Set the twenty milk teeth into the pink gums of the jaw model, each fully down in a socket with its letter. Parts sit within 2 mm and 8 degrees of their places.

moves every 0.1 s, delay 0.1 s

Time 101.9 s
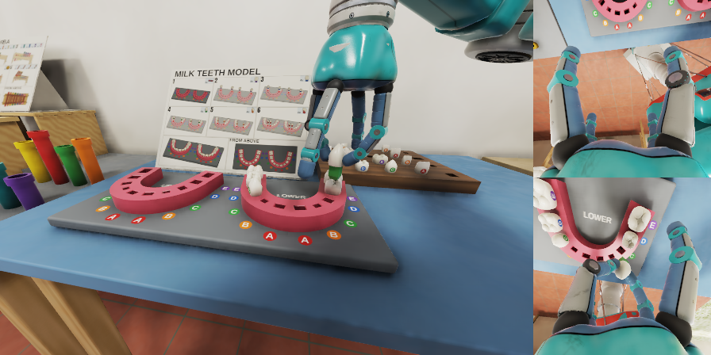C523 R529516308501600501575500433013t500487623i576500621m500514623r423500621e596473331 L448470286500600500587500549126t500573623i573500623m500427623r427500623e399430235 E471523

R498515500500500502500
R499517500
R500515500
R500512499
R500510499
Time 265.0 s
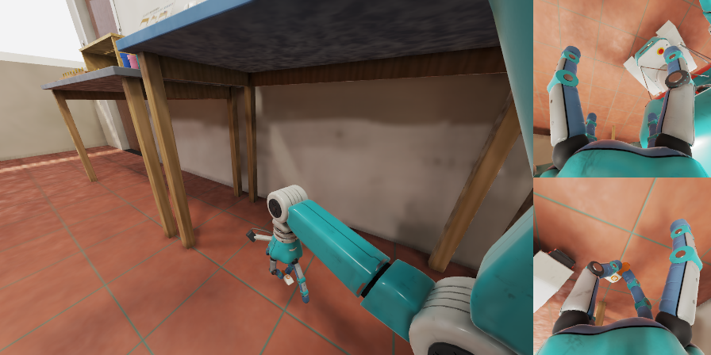C523 R513602331501600501583499555005t500491624i579500620m500509624r420500620e559554275 L448467285500600500587500549126t500573623i573500623m500427623r427500623e388445261 E471523

R475486469500499501500e497500493
R480488473500499501500e498500494
R484490477e498500496
R488492481499499500500e498500497
R491493486e498500498
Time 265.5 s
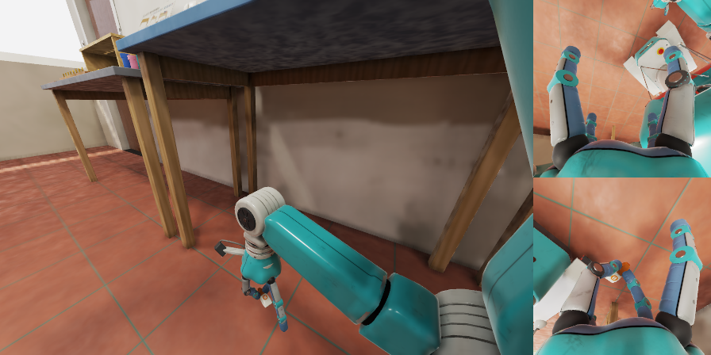C523 R502596317500600501583500556005t500490624i579500620m500509624r421500620e558554272 L448467285501600500587500549126t500573623i573500623m500427623r427500623e388445261 E471523

R495495491e499500498
R498497496
hold
hold
R500499500
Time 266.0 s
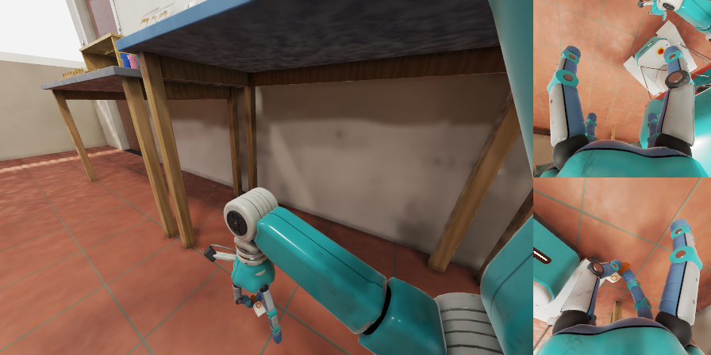C523 R500595312500600500582500557005t500490624i579500620m500509624r421500621e557554271 L448467285501600500587500549126t500573623i573500623m500427623r427500623e388445261 E471523

B495500500
B483500500
B468500500
B457500500
B452500501
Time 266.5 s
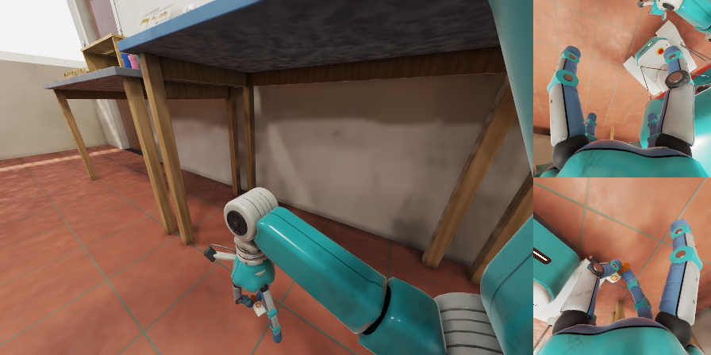C523 R500595312500600500582500557005t500490624i579500620m500509624r421500621e558554269 L448467285501600500587500549126t500573623i573500623m500427623r427500623e390445258 E471523

B451500501
B457500501
B468500501
B483500501
hold
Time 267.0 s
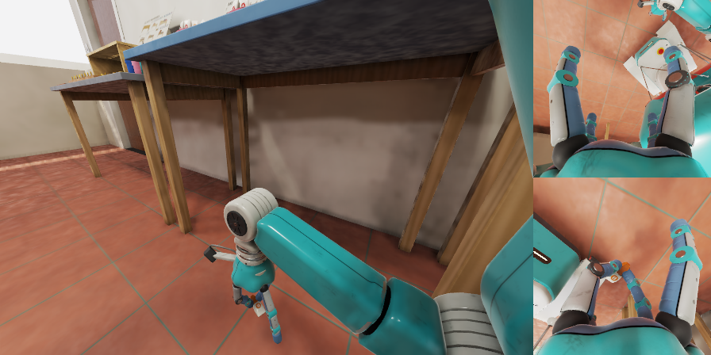C523 R500595312500600500582500557005t500490624i579500620m500509624r421500621e557555271 L448467285500600500587500549126t500573623i573500623m500427623r427500623e388445261 E471523

hold
hold
hold
hold
R500498500 B500500500
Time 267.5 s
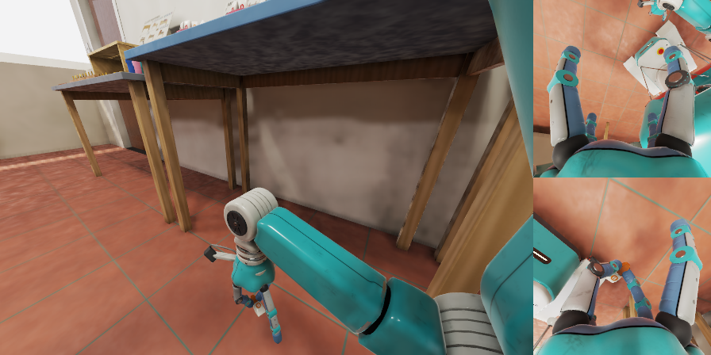C523 R500595312500600500582500557005t500490624i579500620m500509624r421500621e557554271 L448467285500600500587500549126t500573623i573500623m500427623r427500623e388445261 E471523

R500496500 L501496499
R500492500e500494500 L501492498e501495499
R500488501e500489500 L500488499e502491498
R500486500e500485500 L501485499501500500500e502488496
R500484500500500500500e501483499 L501484499e502486496
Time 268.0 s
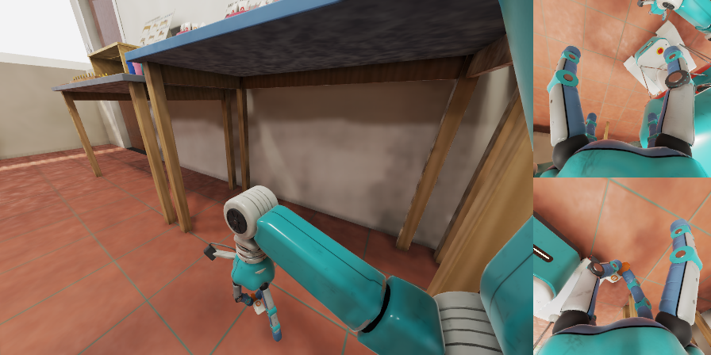C523 R500594313500600500582500557005t500490624i579500620m500509624r421500621e557554271 L449466285500600500587500549126t500573623i573500623m500427623r427500623e389445260 E471523

R499480500e500480499 L501481499e503482495
R499477500501500500500e500479499 L501478499e503479494
R500475500e500479500 L500475499e504478494
R501474500e500479500 L500473499e504478494
R500476499e500479499 L500476499e504478494
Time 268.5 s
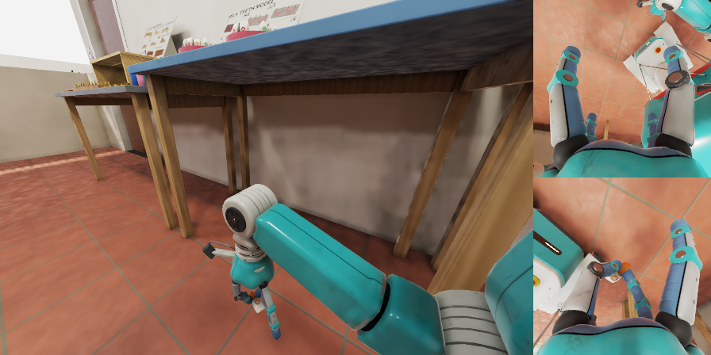C523 R499593313500600501582499557005t500490624i579500620m500509624r421500621e557553271 L449465284500600501587499549126t500573623i573500623m500427623r427500623e391445257 E471523

R500479499e500479499 L501479499501500501500e503479494
R500478500e501479499 L501478500e503480495
R500477500500500501500e501479500 L501478500500500500500e503480495
R500480500e501479499 L500480499e502480494
R501480500e500479499 L500480499e502480494
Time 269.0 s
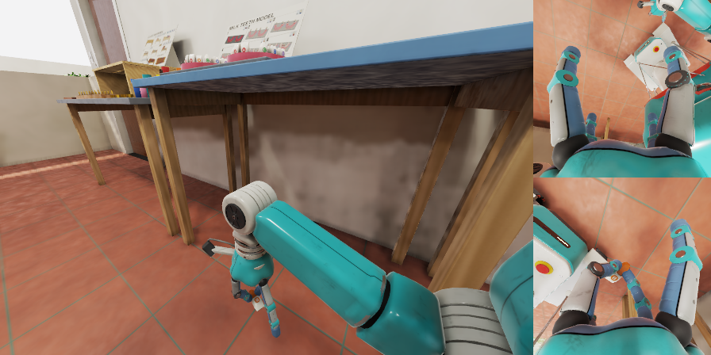C523 R499592313499600501582500557005t500490624i579500620m500509624r421500621e557553271 L449464284500600501587500550126t500573623i573500623m500427623r427500623e392444254 E471523

R501479500e500479499 L500479499e502480495
R500479499e500479500 L501479499e503480495
R500479499e500479500 L501479499e503480495
R500479500e500479499 L501479499e502480495
R500480500e500479499 L500480499e502481495
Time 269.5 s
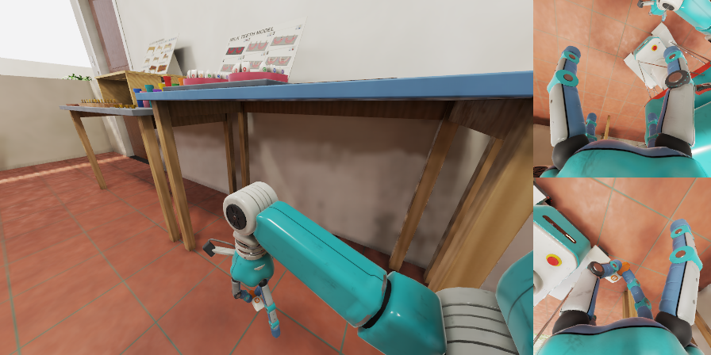C523 R499592313499600501582500557005t500490624i579500620m500509624r421500621e557552271 L449465284500600501587500549126t500573623i573500623m500427623r427500623e394444251 E471523

R500480499e500479499 L500480500e502481495
R501480499e500479499 L500480500e502480496
R501478499e500479500 L501478499e503480496
R500480500e500479500 L501480499e502481496
R500479500e500479500 L500479500e502480496
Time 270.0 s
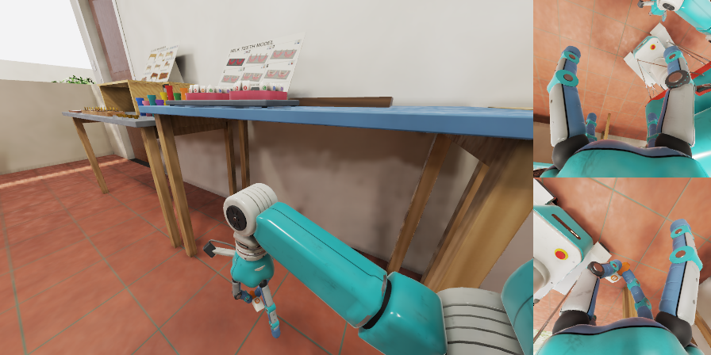C523 R499593313499600501582500557005t500490624i579500620m500509624r421500621e557552271 L449465285500600501587500550126t500573623i573500623m500427623r427500623e395444249 E471523

R500478499e500479500 L500479500e502480496
R500479499e500479499 L501479499e502480496
R500480499e500479499 L501480499e502480496
R500480499e500479500 L500480499e502480496
R501480499e500479500 L500480499e502481497
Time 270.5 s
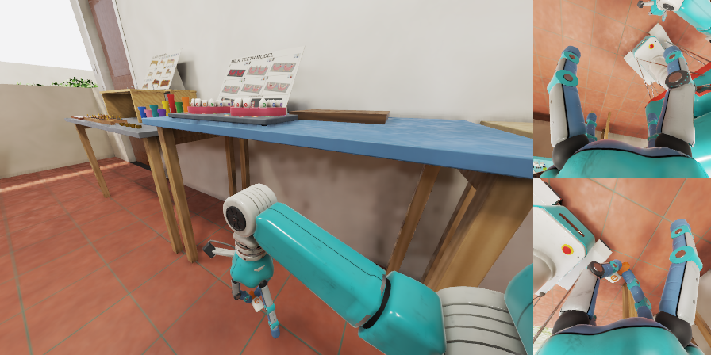C523 R499593314499600501582500557005t500490624i579500620m500509624r421500621e556552271 L448466285500600501587500549126t500573623i573500623m500427623r427500623e396444247 E471523

R501480500e500479500 L500480500500500500500e502481497
R500479500e499479500 L500479500e502480497
R500479499e499479500 L500479499e502480497
R500479499e499479500 L500479499e502480497
R501480499e499479500 L501480499e502480497
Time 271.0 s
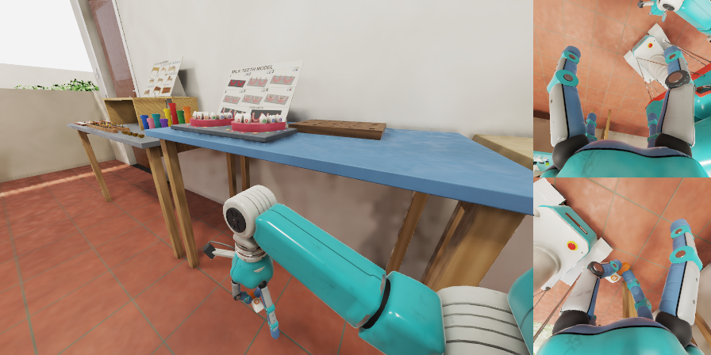C523 R499594314499600501582500557005t500490624i579500620m500509624r421500621e556551271 L448467285500600501587500549126t500573623i573500623m500427623r427500623e397445245 E471523

R501480499e499479500 L501480500e502480498
R500480500e499479500 L500480500e502481498
R500478499499500500500e499479500 L500479499e502480498
R501479499e499479500 L500479499e502480498
R501480499e500479500 L501479499500500500500e502480498
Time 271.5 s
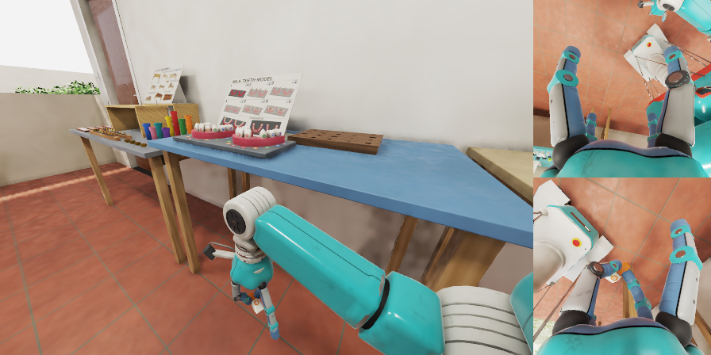C523 R499595314499600500582500557005t500490624i579500620m500509624r421500621e556551271 L448467286500600501587500549126t500573623i573500623m500427623r427500623e398445244 E471523

R500480499e500479500 L501480500e501480498
R500479500e500479500 L500479500e501480498
R500479500e500479500 L500479499e501481498
R501479499e500479500 L500479499e501481498
R501480499e500479499 L500480500e501481498
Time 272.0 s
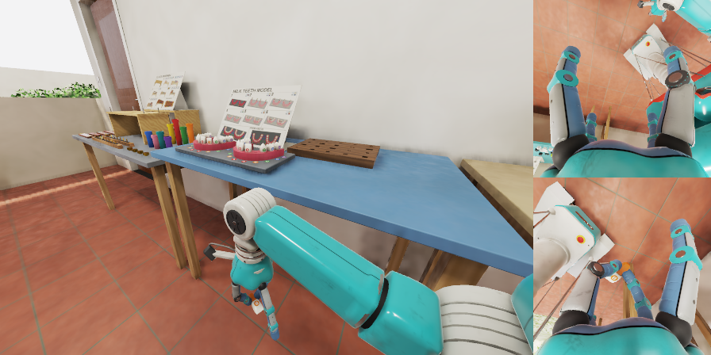C523 R499596314500600500582500557005t500490624i579500620m500509624r421500621e556551271 L448468286500600500587500549126t500573623i573500623m500427623r427500623e399446243 E471523

R500482499e500479500 L500482499499500500500e500482499
R500486499e500480500 L501486499e500484499
R501489500500500499500e500486500 L501489500e499489499
R501492500e499493500 L500492500e500494499
Re500497500
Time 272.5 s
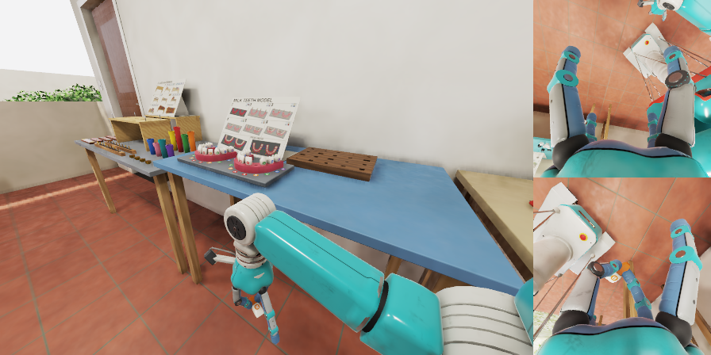C523 R499598314500600500582500557005t500490624i579500620m500509624r421500621e556551271 L448471286500600500587500549126t500573623i573500623m500427623r427500623e399447243 E471523

hold
hold
hold
R500496500 L501496499
R500492500e500495500 L501492499e500495499
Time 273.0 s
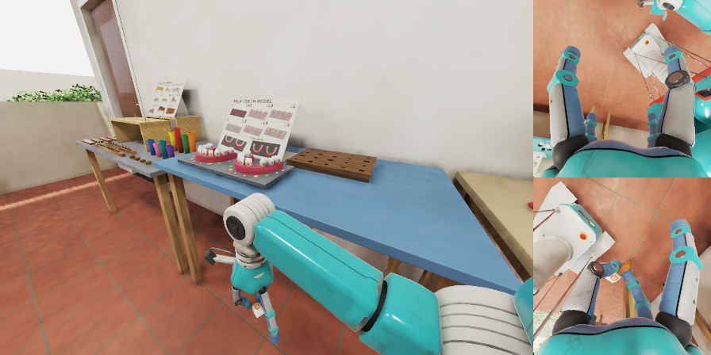C523 R499598314500600500582500557005t500490624i579500620m500509624r421500621e556551271 L448471286500600500587500549126t500573623i573500623m500427623r427500623e399447243 E471523

R500486500e500488500 L501487498e500489499
R500481499e500482499 L501482498e500484499
R500478499e500479499 L501478499e501480499
R500475499e500479500 L500474500e501477499
R500473499e500479500 L500473499e502477499
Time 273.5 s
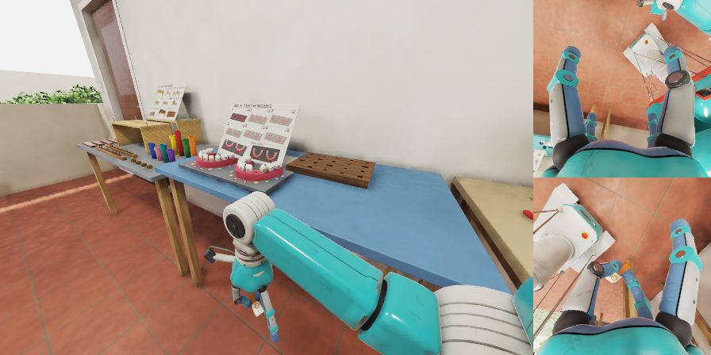C523 R499597314500600500582500557005t500490624i579500620m500509624r421500621e556550271 L448470286500600500587500549126t500573623i573500623m500427623r427500623e400445242 E471523

R500476500e500479500 L501476499e501479499
R500479500e500479500 L501478499e500480499
R500479500e501480499 L500479499e500480499
R500478499e501480499 L500478499e500480499
R501479499e501480499 L500479499e500481499
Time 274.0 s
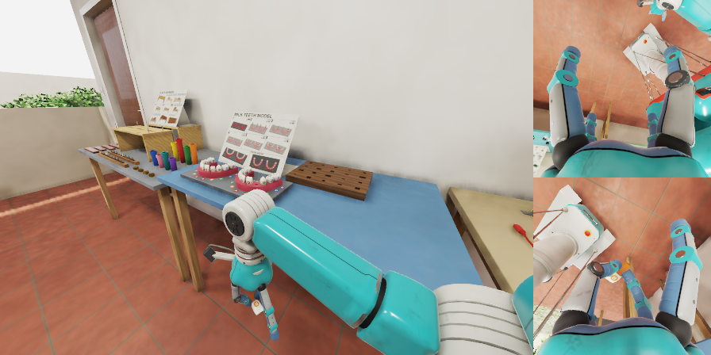C523 R499597314500600500582500557005t500490624i579500620m500509624r421500621e556551271 L448469286500600500587500549126t500573623i573500623m500427623r427500623e400446242 E471523

R501479499t500508496m500490495e501480499 L501479500e500481499
R501480500e501480500 L501480500e500481499
R500479500e500480500 L501479499e500481499
R500478499e500480500 L500479499e500481499
R500478499e500480499 L500479499e499481499
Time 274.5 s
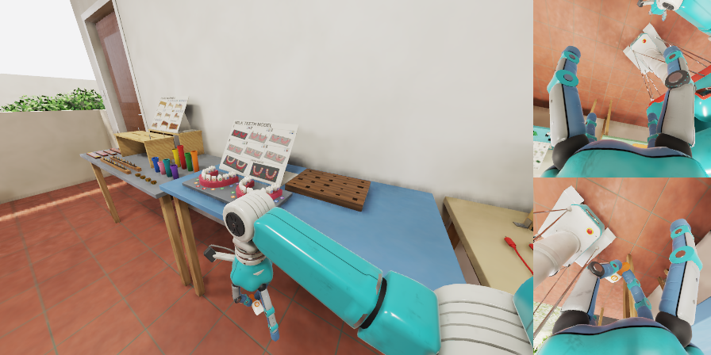C523 R499597314500600500582500557005t500491624i579500620m500509624r421500621e556551271 L448469286500600500587500549126t500573623i573500623m500427623r427500623e400446242 E471523

R501480499e500480499 L500480499e499481499
R500480499e500480500 L501479499e499481499
R500480499e500480500 L501479499e500481500
R500478500e500480500 L500479500e500481500
R501479500e500480500 L500479500e499481500
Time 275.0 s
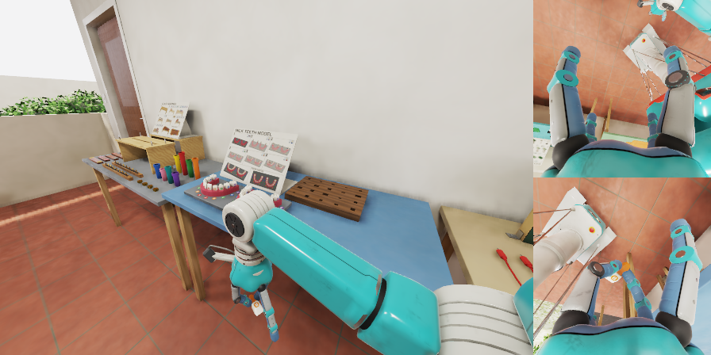C523 R499597314500600500582500557005t500491624i579500620m500509624r421500621e556551271 L448469286500600500587500549126t500573623i573500623m500427623r427500623e400446242 E471523

R500481500e501480500 L500481499e499482499
R501486499e501481499 L501486499e498485499
R501492499e501489499 L501492499
hold
hold
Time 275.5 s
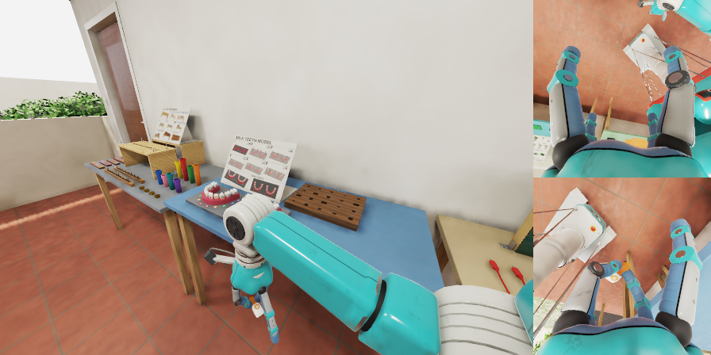C523 R499599314500600500582500557005t500491624i579500620m500509624r421500621e556551271 L448471287500600500587500549126t500573623i573500623m500427623r427500623e400447242 E471523

hold
hold
hold
B502500500
B509500499
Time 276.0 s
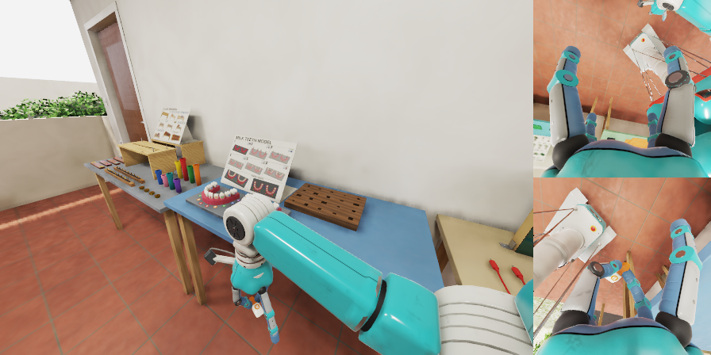C523 R499599314500600500582500557005t500491624i579500620m500509624r421500621e556551271 L448471287500600500587500549126t500573623i573500623m500427623r427500623e400447242 E471523

B520500498
B531500497
B540500495
B548500494
B556499494
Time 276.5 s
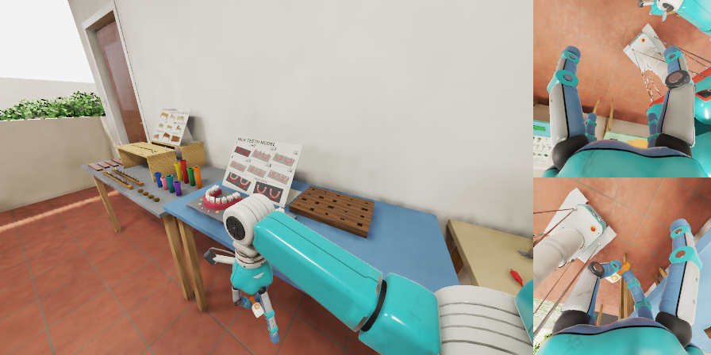C523 R499599314500600500582500557005t500491624i579500620m500509624r421500621e556551271 L448471287500600500587500549126t500573623i573500623m500427623r427500623e400447242 E471523

B561499494
L500499500 B564499496
B565499497
B563499497
B560498498
